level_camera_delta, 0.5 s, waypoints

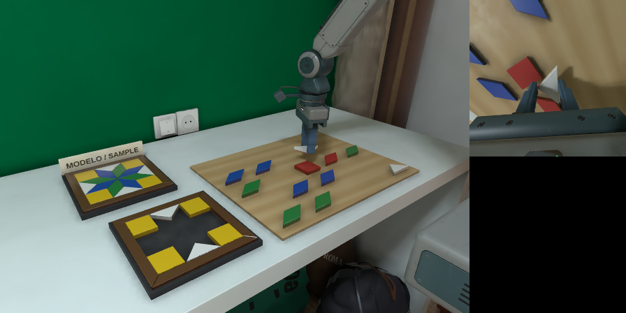R 202 359 842, 1 100 0, -15 0 99, 34. Base. Camera 418, 0 42 91, 100 0 0

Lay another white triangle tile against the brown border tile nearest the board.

R411499401500564500497 B500500500
